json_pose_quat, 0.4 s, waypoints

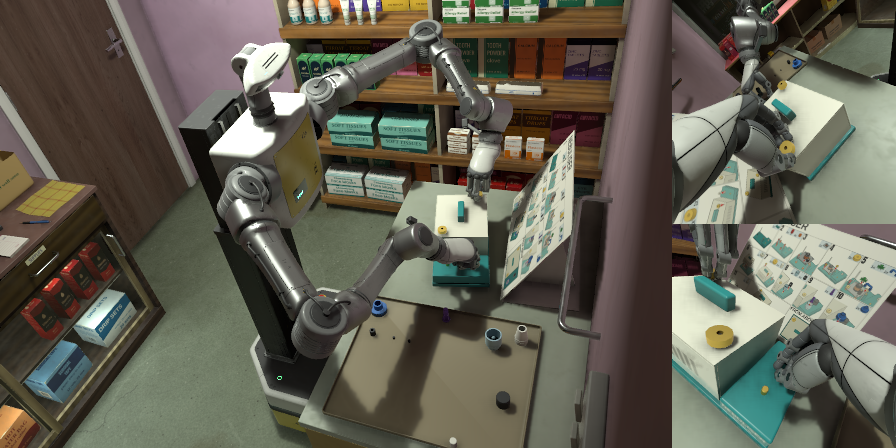R 566 -27 59, -5 29 -96, 90 43 9, 0, tips 18 47 132, 26 60 136, 6 57 131, -11 44 69. L 566 200 129, 0 0 -100, 11 99 0, 19, tips 16 -34 134, 26 -68 135, 7 -69 135, -11 -43 70. Base. Camera 832 -1061 1168, -39 65 -65, 91 37 -18
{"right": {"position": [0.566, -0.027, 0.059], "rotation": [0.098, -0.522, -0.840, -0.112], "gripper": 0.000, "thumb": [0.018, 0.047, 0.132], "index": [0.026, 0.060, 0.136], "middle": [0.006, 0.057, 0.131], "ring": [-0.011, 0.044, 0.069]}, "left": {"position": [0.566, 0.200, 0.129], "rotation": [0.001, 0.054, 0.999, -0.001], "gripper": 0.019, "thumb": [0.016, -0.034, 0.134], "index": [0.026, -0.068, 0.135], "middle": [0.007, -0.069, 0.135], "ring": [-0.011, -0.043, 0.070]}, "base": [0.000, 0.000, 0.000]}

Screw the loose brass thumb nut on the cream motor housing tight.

{"right": {"position": [0.564, -0.028, 0.049], "rotation": [0.103, -0.524, -0.838, -0.109], "gripper": 0.003, "thumb": [0.017, 0.041, 0.134], "index": [0.026, 0.060, 0.135], "middle": [0.007, 0.061, 0.135]}, "left": {"position": [0.567, 0.198, 0.128], "rotation": [0.002, 0.481, 0.877, 0.000], "gripper": 0.003, "thumb": [0.016, -0.046, 0.131], "index": [0.025, -0.064, 0.134], "middle": [0.006, -0.063, 0.133], "ring": [-0.011, -0.043, 0.066]}}
